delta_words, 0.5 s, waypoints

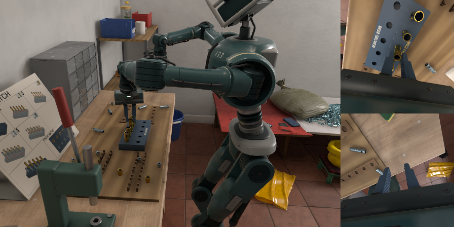R -45 466 1410, 0 100 0, 31 0 95, 32. L -150 501 1013, 3 100 0, -99 3 -17, 17. Base. Camera 598, 1 42 91, 100 -3 0

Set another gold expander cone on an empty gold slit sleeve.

R right 0 tipaway 0 L down 4 tipaway 0 close 17
